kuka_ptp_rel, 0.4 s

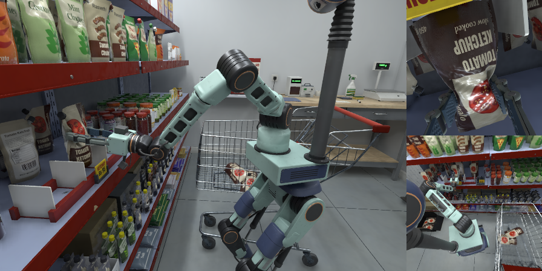R joints -39 56 -39 105 -141 60 11, 766 -17 1072, 94 -32 15, 32 95 0, 56. Torso joints 333. Base. Camera 546 798 1317, -24 -92 -32, -97 25 2

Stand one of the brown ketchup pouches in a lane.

PTP_REL {A1 1.04, A2 2.68, A3 0.73, A4 -2.08, A5 1.07, A6 0.85, A7 0.21}
GRIP(53.2)
